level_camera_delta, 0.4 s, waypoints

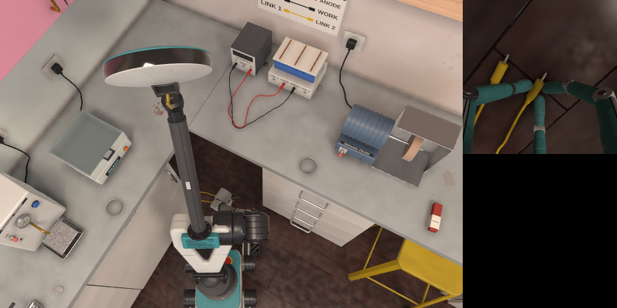R -210 2270 560, 0 100 0, -30 0 -95, 14, tips 0 -18 201, 9 5 199, -10 5 199. Base. Camera 2282, -8 92 38, 100 8 0

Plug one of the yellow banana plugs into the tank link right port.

R500501498500500500486t500521497i500500500m500501500 B500500500
